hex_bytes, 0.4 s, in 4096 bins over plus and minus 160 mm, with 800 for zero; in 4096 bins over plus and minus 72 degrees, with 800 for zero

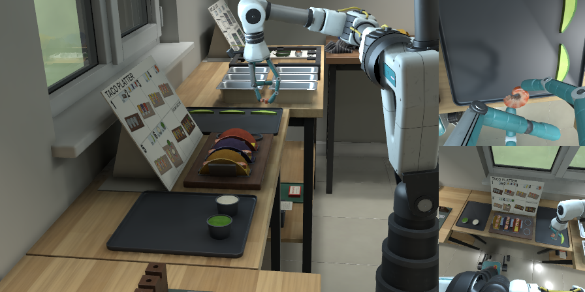R 119 524 1767, 11 99 13, 66 -17 73, 54, tips 0 53 154, 19 10 200, -23 11 200. Camera 614, -2 36 93, 100 4 0

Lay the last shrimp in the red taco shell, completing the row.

5AB33571B80487D55DC6D800800800800800800800800800
